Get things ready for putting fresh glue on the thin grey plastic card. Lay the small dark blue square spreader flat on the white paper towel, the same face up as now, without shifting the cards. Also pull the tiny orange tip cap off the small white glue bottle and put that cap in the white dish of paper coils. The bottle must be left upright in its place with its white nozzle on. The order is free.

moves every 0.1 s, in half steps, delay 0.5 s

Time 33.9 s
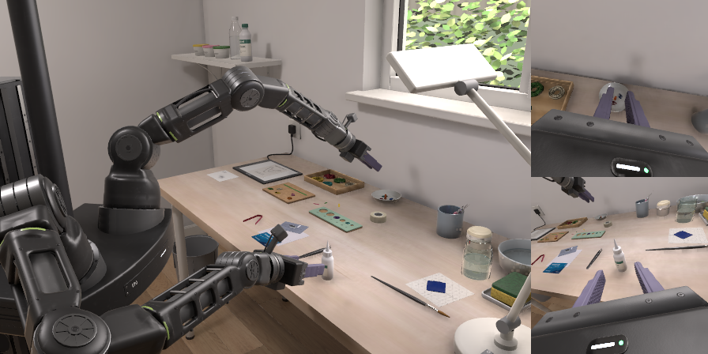C519 R520638500556539573579500439058e430602384 L587625636567565535546500411024e483544562

hold
hold
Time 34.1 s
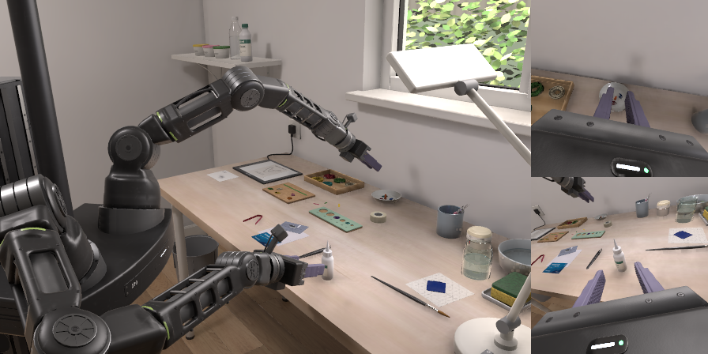C519 R520638500556539573579500439058e430602384 L587625636567565535546500411024e483544562

hold
hold
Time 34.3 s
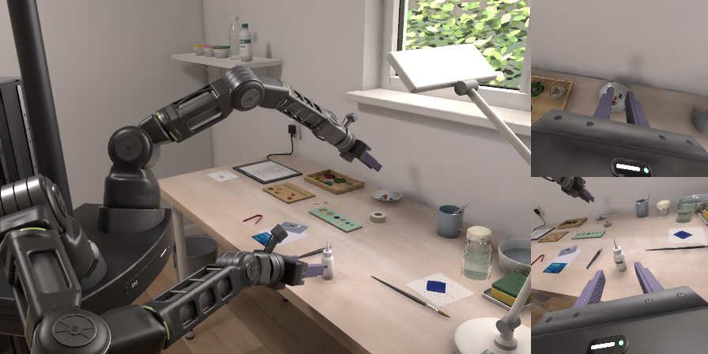C519 R520638500556539573579500439058e430602384 L587625635567565535546500411024e483544562

hold
hold
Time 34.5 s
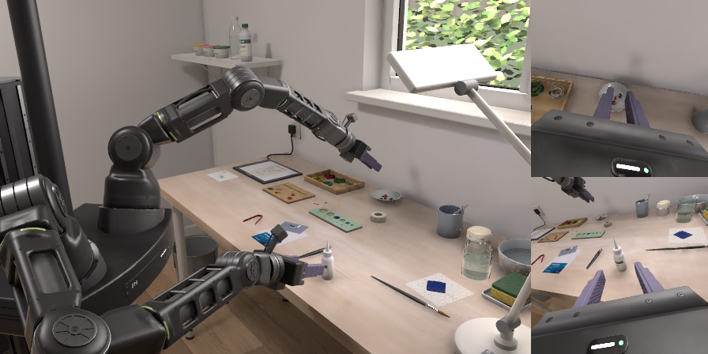C519 R520638500556539573579500439058e430602384 L587625635567565535546500411024e483544562

hold
hold
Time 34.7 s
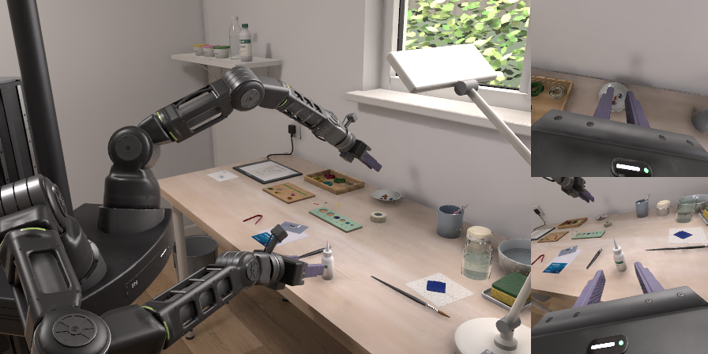C519 R520638500556539573579500439058e430602384 L587625635567565535546500411024e483544562

done
